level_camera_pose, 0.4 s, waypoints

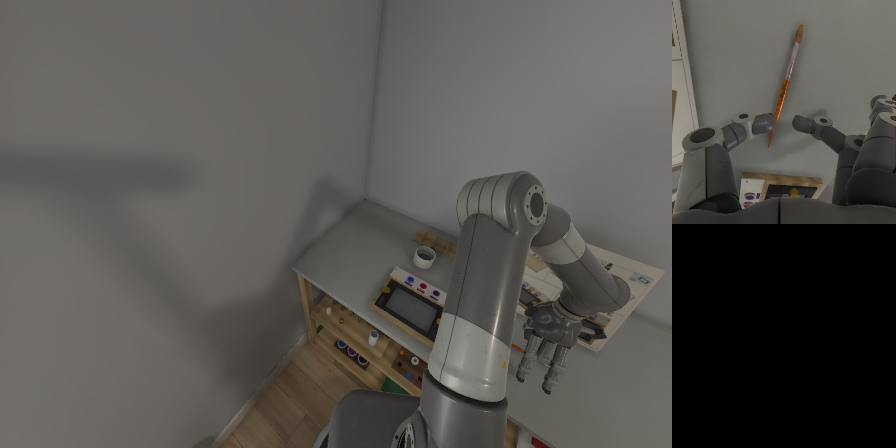R 577 752 284, -3 100 -6, -45 -7 -89, 20, tips 0 -23 158, 30 114 165, 0 21 160, -30 116 164. Base. Camera 807, 0 68 73, 100 0 0
R644688321497600494455493411020t500500500i500500500m500500500r500500500 B500500500

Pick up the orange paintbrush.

R643685322501600493514493401022t500499500i500509493r500509493
